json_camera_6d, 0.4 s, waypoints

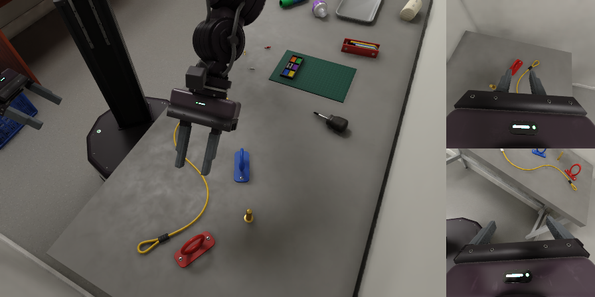R -434 -92 736, 79 46 41, 6 60 -80, 110. L -52 27 519, -21 96 20, -94 -26 23, 38. Camera 1419, -5 -57 -82
{"right": {"position": [-0.434, -0.092, 0.736], "rotation": [0.615, -0.654, -0.441, 0.062, 0.598, -0.799], "gripper": 0.110}, "left": {"position": [-0.052, 0.027, 0.519], "rotation": [-0.271, 0.139, -0.953, -0.939, -0.258, 0.229], "gripper": 0.038}}

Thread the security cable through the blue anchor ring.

{"right": {"position": [-0.431, -0.055, 0.790], "rotation": [0.615, -0.654, -0.441, 0.062, 0.597, -0.800], "gripper": 0.110}, "left": {"position": [-0.048, 0.065, 0.574], "rotation": [-0.271, 0.139, -0.953, -0.938, -0.259, 0.229], "gripper": 0.038}}
